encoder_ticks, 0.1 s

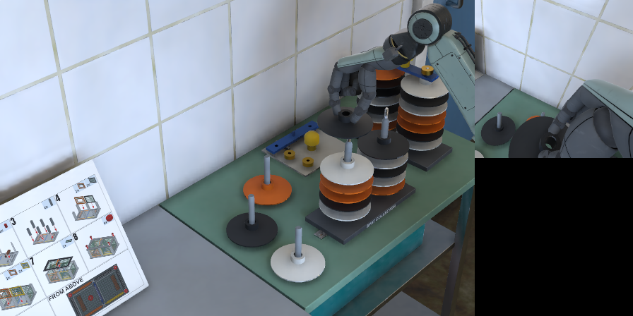R joints -15 0 135 13 -96 14, 478 194 302, -7 29 -95, 97 23 0, 15, tips 20 32 148, 21 77 150, 8 54 76, -13 51 68. Torso joints 794. Base. Camera -613 1113 1213, 70 -41 -59, -53 -85 -3
1875,2050,3579,2191,958,2202,15,20,32,148,21,77,150,8,54,76,-13,51,68,794,0,0,2048

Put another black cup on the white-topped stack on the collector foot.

1893,2029,3579,2207,975,2180,0,21,43,146,23,65,147,8,54,75,-13,52,67,794,0,0,2048
